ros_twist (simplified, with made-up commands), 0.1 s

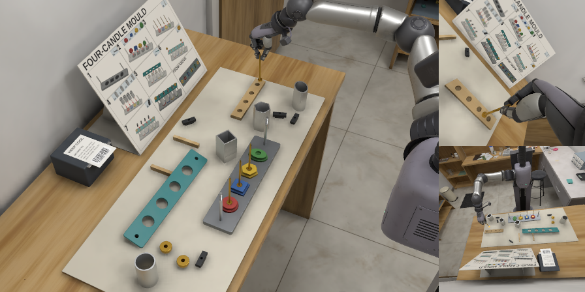R 582 -379 162, 0 0 -100, 100 -1 0, 0, tips 14 30 105, 14 44 106, 6 37 60, -8 34 53. Base. Camera 162 777 1063, 30 -63 -72, -90 -43 0

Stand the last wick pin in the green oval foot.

twist: {linear: {x: -0.081, y: 0.219, z: 0.065}, angular: {x: 0.00, y: 0.00, z: 0.00}}
gripper: {position: 0.000}
thumb: {thumb_x: 0.000, thumb_y: 0.000, thumb_z: 0.000}
index: {index_x: 0.000, index_y: 0.000, index_z: 0.000}
middle: {middle_x: 0.000, middle_y: 0.000, middle_z: 0.000}
ring: {ring_x: 0.000, ring_y: 0.000, ring_z: 0.000}
cmd_vel: {linear: {x: 0.000, y: 0.000}, angular: {z: 0.00}}
